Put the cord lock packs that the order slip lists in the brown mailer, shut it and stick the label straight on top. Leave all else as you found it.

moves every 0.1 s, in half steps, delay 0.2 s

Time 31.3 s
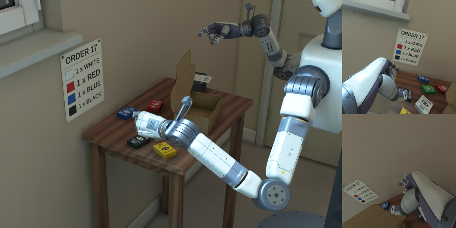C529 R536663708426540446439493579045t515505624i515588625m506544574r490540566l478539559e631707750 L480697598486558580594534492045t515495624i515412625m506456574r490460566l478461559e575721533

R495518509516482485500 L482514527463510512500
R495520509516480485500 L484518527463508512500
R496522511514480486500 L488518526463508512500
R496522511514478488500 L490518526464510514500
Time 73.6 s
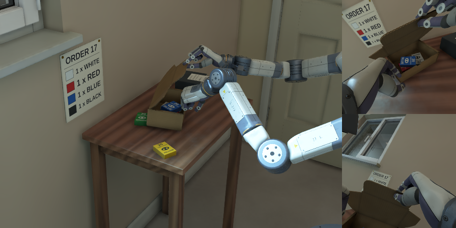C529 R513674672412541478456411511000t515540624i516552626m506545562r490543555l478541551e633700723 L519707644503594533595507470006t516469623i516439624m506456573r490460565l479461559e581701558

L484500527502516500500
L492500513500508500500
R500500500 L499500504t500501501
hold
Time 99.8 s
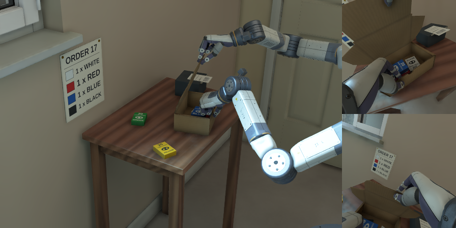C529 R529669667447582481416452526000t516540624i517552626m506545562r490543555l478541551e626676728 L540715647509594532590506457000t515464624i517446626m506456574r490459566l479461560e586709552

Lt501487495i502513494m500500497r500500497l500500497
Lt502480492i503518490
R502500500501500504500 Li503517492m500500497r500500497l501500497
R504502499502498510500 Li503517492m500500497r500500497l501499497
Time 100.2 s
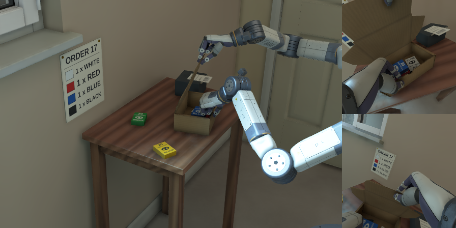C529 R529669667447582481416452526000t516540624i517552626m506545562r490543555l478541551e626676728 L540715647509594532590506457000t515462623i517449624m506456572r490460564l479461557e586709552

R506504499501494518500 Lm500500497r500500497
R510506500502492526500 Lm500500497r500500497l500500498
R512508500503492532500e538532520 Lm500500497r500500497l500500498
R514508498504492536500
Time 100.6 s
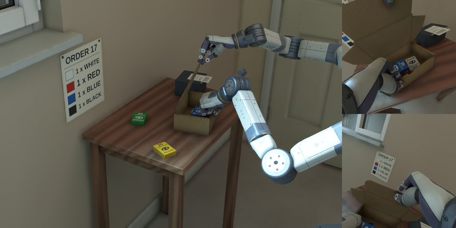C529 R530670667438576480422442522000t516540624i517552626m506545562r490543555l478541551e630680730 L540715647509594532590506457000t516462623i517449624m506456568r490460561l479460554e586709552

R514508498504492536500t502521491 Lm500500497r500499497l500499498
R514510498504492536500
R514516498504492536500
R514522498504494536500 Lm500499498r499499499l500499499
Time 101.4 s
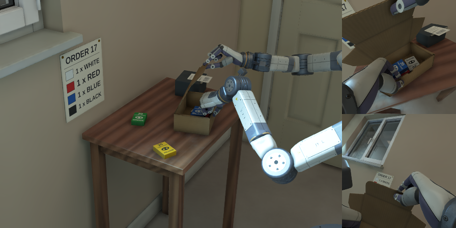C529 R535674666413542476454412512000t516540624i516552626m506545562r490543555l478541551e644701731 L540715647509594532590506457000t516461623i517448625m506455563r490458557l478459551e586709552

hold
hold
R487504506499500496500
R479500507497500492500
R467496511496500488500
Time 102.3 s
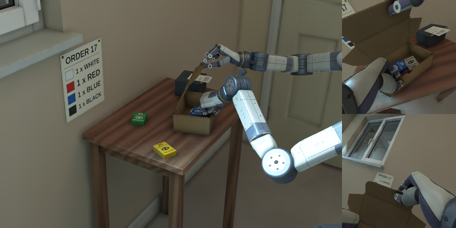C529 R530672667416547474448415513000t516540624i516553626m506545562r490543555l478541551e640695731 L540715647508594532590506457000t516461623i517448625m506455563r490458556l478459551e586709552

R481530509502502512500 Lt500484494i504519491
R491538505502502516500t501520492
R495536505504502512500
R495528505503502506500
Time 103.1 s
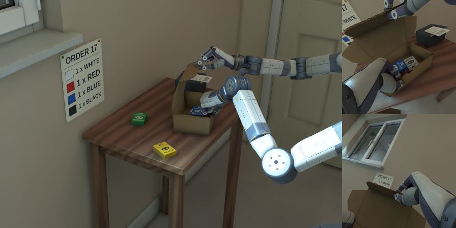C529 R527676668413541474455411510000t516541624i516553626m506545562r490543555l478541551e641702728 L540715647509594532590506457000t516461623i517448625m506455563r490458556l478459551e586709552

R493524505501502508500
R491534505502500516500
R487540506505500521500
R483546507505502521500
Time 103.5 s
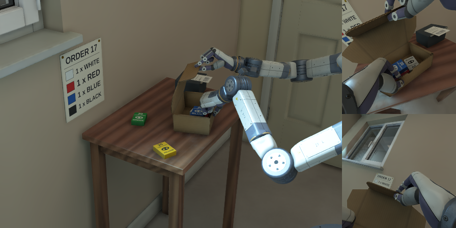C529 R526677668411537475460409510000t516541624i516553626m506545562r490543555l478541551e643709724 L540715647509594532590506457000t516461623i517448625m506455563r490458556l478459551e586709552

R483544507505502519500
R485536506502502514500
R487532508501502506500
R489524508
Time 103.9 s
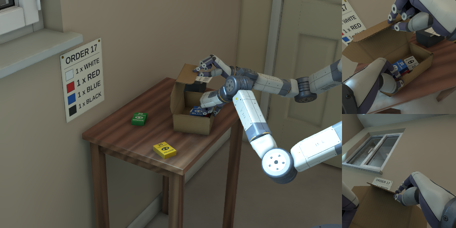C529 R524683668406523475475403506000t515539625i516553626m506545562r490543555l478541551e646727707 L540715647509594532590506457000t516461623i517448625m506455563r490458556l478459551e586709552

R491518507500502498500
hold
hold
R499502504499502492500e496466555
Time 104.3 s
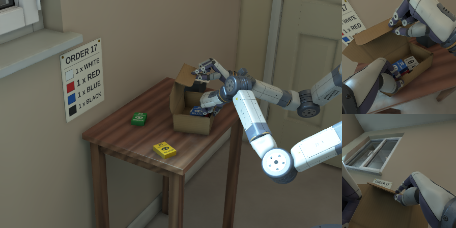C529 R524685668405520475478403506000t514539625i516553626m506545562r490543555l478541551e647731700 L540715647509594532590506457000t516461623i517448625m506455563r490458556l478459551e586709552

R505494503498502488500e496440592
R512486502498500484500
R520478501497500480500
R526472498497502478500t504522491
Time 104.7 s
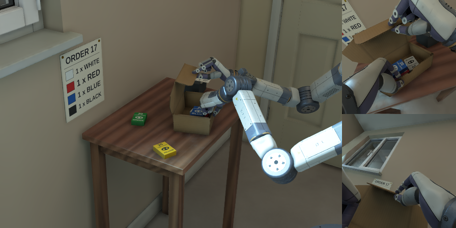C529 R525683668406523476475403507000t514539625i516552626m506545562r490543555l478541551e646723713 L540715647509594532590506457000t516461623i517448625m506455563r490458556l478459551e586709552

R526472498497502478500e495414572
R522478497495500483500e495436547
R518484497498500488500
R510492498499500494500
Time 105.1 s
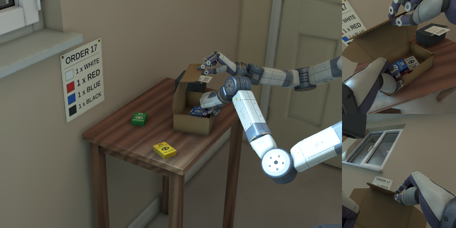C529 R530678667409534475463408509000t515539625i517551626m506545562r490543555l478541551e645707727 L540715647509594532590506457000t516461623i517448625m506455563r490458556l478459551e586709552

R504496499 Lt500483493
hold
hold
hold
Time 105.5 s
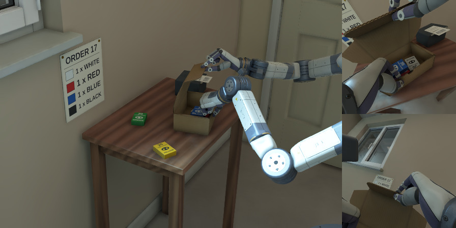C529 R532676667411537475459409510000t515539625i517551626m506545562r490543555l478541551e645705729 L540715647509594532590506457000t515461623i517448625m506455563r490458556l478459551e586709552

Rt501511496i502488496 Lt500491497i502510496
Rt500499500i500499500 Lt501500500i500501500
Rt500498500i500502500 Lt500502500i500498500
Rt500496500i499504500 Lt500504500i499496500
Rt500491499i498514500m500499503r500499502l500499501 Lt500508500i499491500m500500502r500501502l500501501
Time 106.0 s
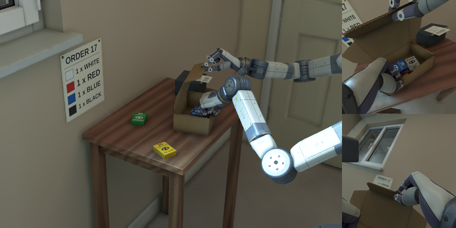C529 R532676667411537475459409510000t515538625i516552626m506545562r490543555l478541551e645705729 L540715647509594532590506457000t515462624i516447625m506455563r490458556l478459551e586709552

Rt500488500i498515499m500497504r500496504l501497503 Lt500508500i499490500m500499504r500503503l501503503
Rt500493500i499510500m500498507r500499505l501498505 Lt500504500m500500505r500502506l500502505
Rt500498500i500503500m500500504r500499503 Lm500502507r500501504
Ri500499500m500500503r500500506 Lt500500501r500500503l500500502
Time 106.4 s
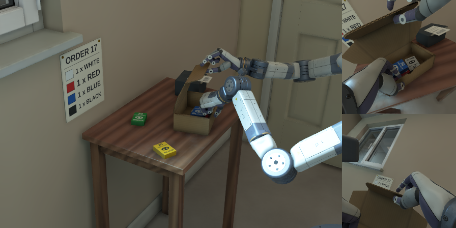C529 R532676667411537475459409510011t515528624i515565625m507543566r490541558l478539553e645705729 L540715647509594532590506457009t515470624i516438625m506455566r490460558l479461553e586709552

Rm500500502l500501503 Lm500501504r500500502l500499503
R504498499m500500502r500499505 L500496498m500500502r500500502
R514494496m500500502r500500502l500500503 L499488496m500500502r500500502
R523488494500500498500m500500502 L496476488m500500502r500500502l501500501
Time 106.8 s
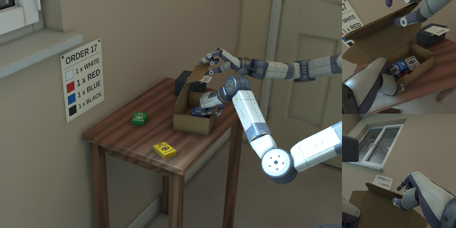C529 R532676667411537475459409510011t515528624i515566625m507543570r490540564l478540557e645705729 L540715647509594532590506457009t515470625i516436625m506457572r490460563l478461557e586709552

R534484495499500496500m500500502 L493466481502498500500r500500502
R533476501496502488500m500500502 L480458465504492499500r500500502
R522472513495504479500m500500502 L463454447506484501500l500501501
R510470525491504471500 L450444437506476501500
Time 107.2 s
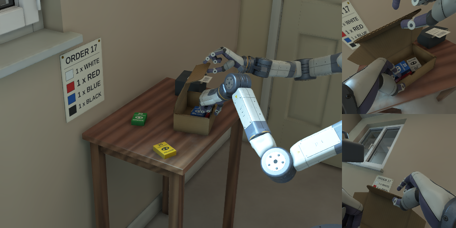C529 R538674666411539475457410511011t515528624i515566625m507543572r490540566l478539559e647701732 L539710644509594533591506458009t515471625i516436625m506457574r490460565l479460559e584706550

R499474533489504467500m499501502e494424529 L444434442506472501500
R492478540488506463500e494424525 L444420452504472501500
R487482545486506464500e493434517 L448412464501472504500
R483488545484504464500e496448513 L444416468499470504500
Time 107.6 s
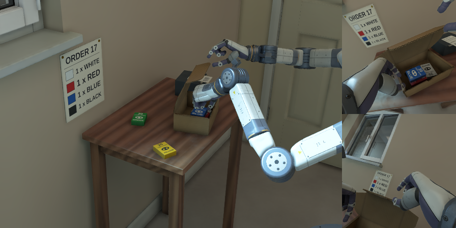C529 R539669671420555474441422518011t515528624i515566625m506543574r490540566l478539559e646687738 L529697633502592538596509475009t515471625i516436625m506457574r490460566l478461559e582700546

R479496550483504466500e495458507 L437428475497470505500
R478504552483506466500e497462507 L436448482494472503500
R478512554481504467500 L446472488494478501500
R480516554479504469500 L463490494496486501500
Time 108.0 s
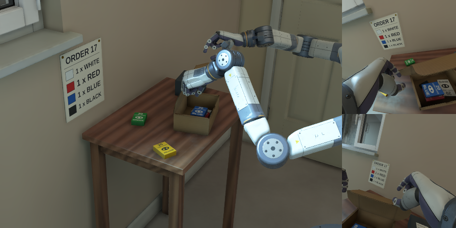C529 R536667681435570470424442529011t515528624i515566625m506544574r490540566l478539559e645677740 L516681626492593536599511495009t515470625i516436625m506457574r490460566l478461559e576688550

R482524555479504469500
R484528555477502469500
R485534557475502469500 L500500500
R487536557473502472500
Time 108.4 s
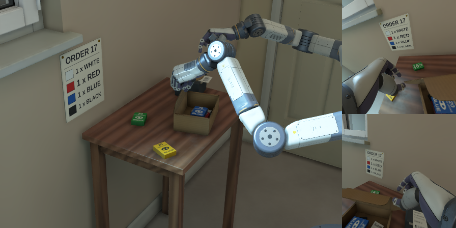C529 R533672692451578460414465538011t515528624i515566625m506544574r490540566l478539559e645674740 L509679625489594533599511503009t515470625i516436625m506457574r490460566l478461559e575686552

R486538555474502474500
R489534546479502479500
R493526535483502484500
R497514521490502489500
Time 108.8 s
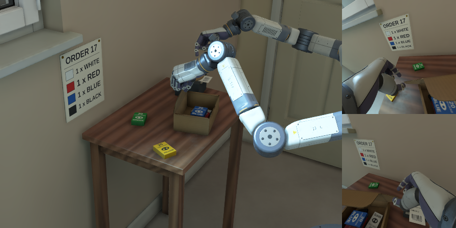C529 R531679703466577446410490543011t515528624i515566625m506544574r490540566l478539559e644674740 L509679625488594533599511503009t515470625i516436625m506457574r490460566l478461559e575686552

hold
R498500502
R500500500500500500500
hold
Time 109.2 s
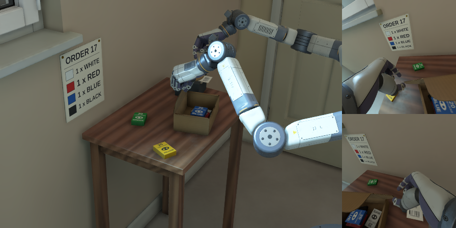C529 R530681707470575442410499544011t515528624i515566625m506544574r490540566l478539559e644675739 L509679625488594533599511503009t515470625i516436625m506457574r490460566l478461559e575686552

hold
hold
R492514489 L497516507
R486530478 L494536513
R481540471 L491550518498500500500
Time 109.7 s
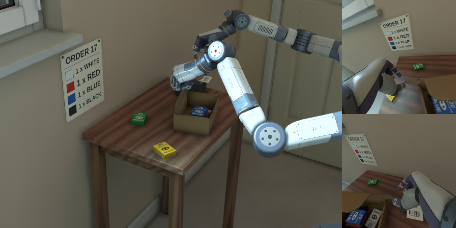C529 R530682706470575442410499544011t515528624i515566625m506544574r490540566l478539559e643675739 L509679625488594533599511503009t515470625i516436625m506457574r490460566l478461559e576686552

R481540471e489512492 L491550518
R486532474e491508493 L494540515
R489522481 L496530513500500502500
R494512489
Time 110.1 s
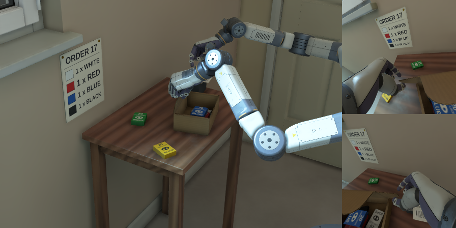C529 R526690700470575442410499544011t515528624i515566625m506544574r490540566l478539559e641678737 L508689629488594532599511503009t515470625i516436625m506457574r490460566l478461559e577691554

hold
L500500500
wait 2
Rt500505500i501495500 Lt500494500i500503501
hold
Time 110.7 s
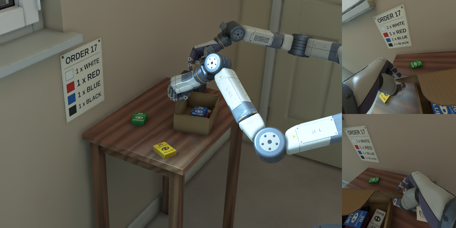C529 R526692699470575442410499544011t515528624i515566625m506544574r490540566l478539559e640678737 L507691630487594533599512503009t515470625i516436625m506457574r490460566l478461559e577692554

Lt500494500i500504500
Rt500504500i500495500 Lt500494500i501507500
Rt500504500i500495500 Lt500495500i501507500
Rt500504500i500495500 Lt500494500i501506500
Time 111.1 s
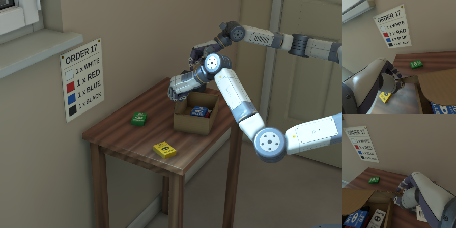C529 R526692699470575442410499544004t515533624i516561626m506544575r490540566l478539559e640678737 L507691630487594533599512503000t515464625i516440626m506457574r490460566l478461559e577692554

Rt500504500i501495500 Lt500495499i501507499
Rt500504500i501495500 Lt500494498i501507498
Rt500504500i501495500 Lt501489496i502512496m500500497r500500497l501499498
Rt500501500 Lt501485494i502515494
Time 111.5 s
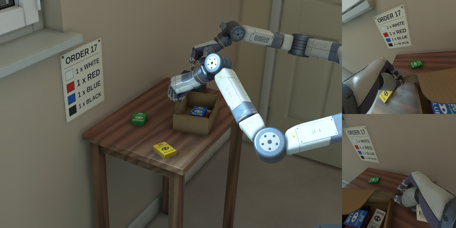C529 R526692699470575442410499544000t515538625i517555626m506544575r490540566l478539559e640678737 L507691630487594533599512503000t515460625i517445626m506457574r490460566l478461559e577692554

Rt500506498i500494497m500500499r500500499 Lt502485494m500500497r500500497l501499497
Rt501511496i502489495m501500497r500500497l501500497 Lt502484494i502515494m500500497r500500497l501500498
Rt501515494i502487494 Lm500500497r500500497l500500498
Rm500500497r500500497 Lm500500497r500500497l500500498
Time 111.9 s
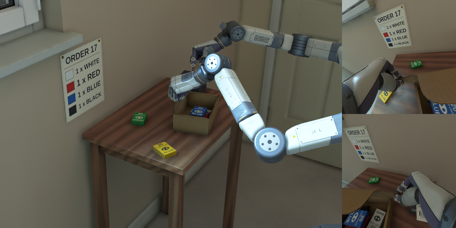C529 R526692699470575442410499544000t515538624i517553625m506544574r490540565l478539559e640678737 L507691630487594533599512503000t515460624i516447626m506457571r490460563l479460557e577692554

R502500500500502502500i502487495m500500497r500500497l501501498 L502500500502498500500
R506502499500508502500t502514495m500500497l501501498 L506502497504492499500m500500497r500500497l500499498
R514504496503518504500m500500497r500500497l500500498 L514504496510486498500
R519504491505528505500m500500497r500500497l500500498 L519506495516478498500
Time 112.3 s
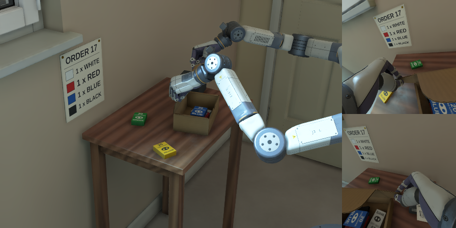C529 R526692699468575442411498546000t515540624i517553625m506544570r490540561l479540555e641678737 L508691630487593534599512505000t515460624i516447626m507456567r490460560l479460554e578692554

R522506486505534505500 L522508497520474499500m500500497r500499498l500499498e511526492
R522506484503536506500i501486494m500500497r500501497l500501498 L522510499523472503500
R520508483499536506500 L524510500523472505500
R517508481499534504500m500500497l500501498 L525510504525474504500t505484494m500499499r499498499l500500499
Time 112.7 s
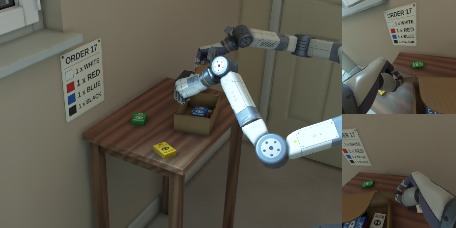C529 R530693697453575454424493565000t514540624i517553625m506544566r490540558l479540553e644680739 L511692629480588543597510524000t513459624i516447626m507456564r490459557l478459552e580698552

R515508477497532505500t505512496m500501498r500501499 L524510508525476506500
R512506476495530505500 L522510511526476508500
R510506476495524505500e482510487 L520508513524480508500t506486495r500499499
R506506477496518503500m500500499r499502499l500501500e482506489 L516506514519486507500
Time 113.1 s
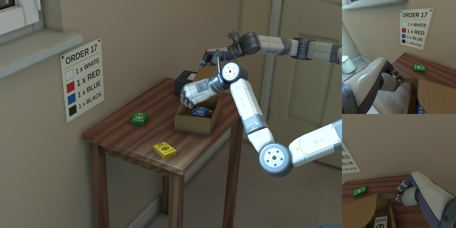C529 R533693695440572465442491581000t513542623i516554626m506545564r490542556l478541551e643683737 L515694629467578552590509543000t513458624i516445626m507455563r490458556l478458551e584706553

R501504484496510503500 L510502511511492504500
R498504490498504500500 L505500507
L503500508502500500500
R499502494
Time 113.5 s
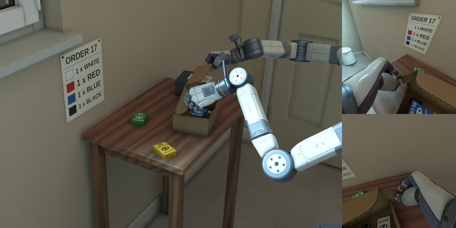C529 R534694693435570470451492587000t514541623i516554626m506545563r490543556l478542551e641684736 L517694630460572556586508551000t516458624i516445626m507455563r490457556l478458551e587710554

Lt502487495
hold
R499504494498502500500 L503500506502500502500
R501504492496506503500 L505500507507496503500
R502506488493514507500 L507502509511492504500
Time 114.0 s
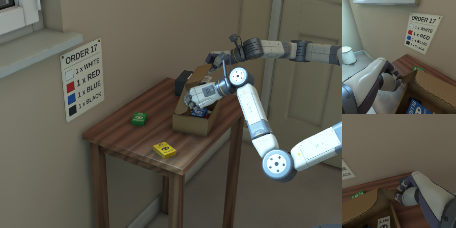C529 R534694693435570470451492587000t515541623i516554626m506545563r490543556l478542551e640684735 L517694630460572556585507552000t516458624i516445626m507455563r490457556l478458551e587710554

R503506483488522512500 L510502511517486505500e507510507
R507508479486526514500 L514504512521482505500e504504501
R506508477486528514500 L516504514521480505500e505506507
R504508471484530515500 L518504522521480505500e510514523
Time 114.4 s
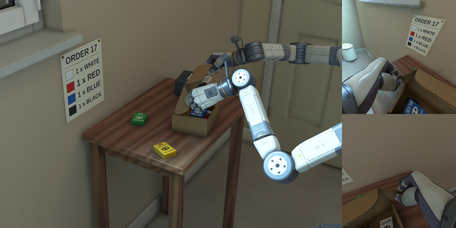C529 R534694692427563475463494593000t515541623i516554626m506545563r490543556l478542551e638688733 L518695631453565559580505559000t516458624i516445626m507455563r490457556l478458551e588712555

R502508463484530515500 L519506529523480505500e514518538
R504514461486528514500 L523512533521482505500
R510524458491526518500 L529520530518486509500
R517536467495520521500 L531534517512492514500
